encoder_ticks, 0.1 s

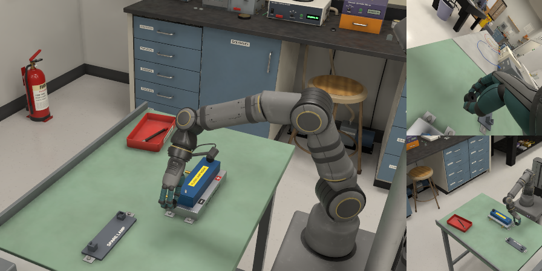R joints -31 19 -27 98 50 67 -102, 456 164 89, 1 0 -100, 7 100 0, 17, tips 13 24 104, 18 55 105, 3 54 105. Torso joints 467. Base. Camera 43 1015 842, 32 -80 -50, -92 -40 5
1691,2262,1736,3165,2615,2814,888,17,13,24,104,18,55,105,3,54,105,467,0,0,2048

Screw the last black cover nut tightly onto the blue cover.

1795,2362,1762,2983,2553,3089,670,2,14,39,99,17,45,102,3,49,103,467,0,0,2048
